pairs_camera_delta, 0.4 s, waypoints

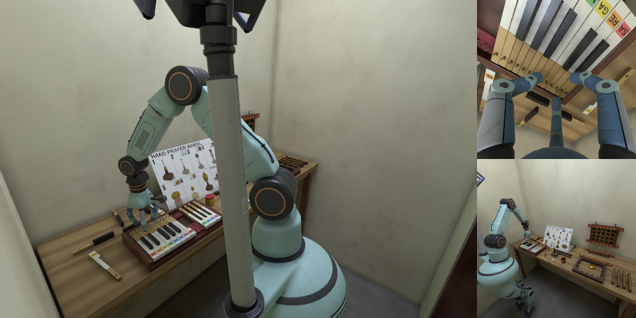R -362 246 880, -1 92 39, -61 30 -73, 49, tips 0 -33 147, 28 16 147, -28 16 146. Base. Camera 649, 1 -93 -37

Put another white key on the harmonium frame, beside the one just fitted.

position x=-75 y=+75 z=-118 rotation rx=-0.7 ry=-3.4 rz=-2.2 grip=+1 thumb thumb_x=+0 thumb_y=+0 thumb_z=+0 index index_x=-1 index_y=+0 index_z=+0 middle middle_x=+0 middle_y=+0 middle_z=+0 | base forward=+0 left=+0 turn_left=+0.0
